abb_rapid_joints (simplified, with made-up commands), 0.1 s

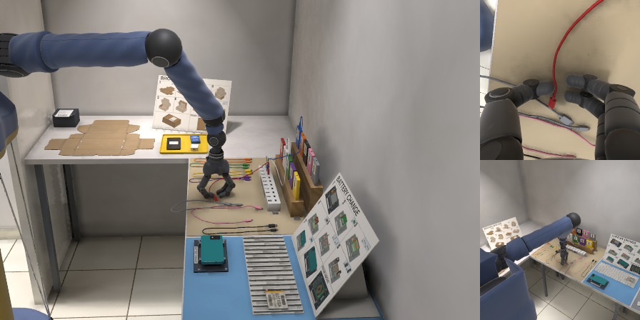R joints 58 109 -107 93 -41 8 141, 184 -945 1, 0 0 -100, 41 -91 0, 16, tips 0 -20 158, 15 18 159, -15 18 159. Torso joints 849. Base. Camera -1655 -1013 1012, 91 -1 -42, 0 -100 3
MoveAbsJ [57.6,109.3,-107.4,92.7,-41.3,8.0,141.3], v10, fine, tool0;
g_MoveTo 16.0;
Set_thumb [0.0,-20.4,157.7];
Set_index [15.2,18.1,159.0];
Set_middle [-15.2,18.0,159.0];
Set_torso [849.1];
Set_base [0.0,0.0,0.0];

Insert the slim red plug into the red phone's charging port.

MoveAbsJ [57.6,109.0,-107.7,92.5,-40.9,8.0,141.3], v20, fine, tool0;
g_MoveTo 17.5;
Set_thumb [0.0,-21.1,158.0];
Set_index [15.2,18.9,159.9];
Set_middle [-15.2,18.8,160.0];
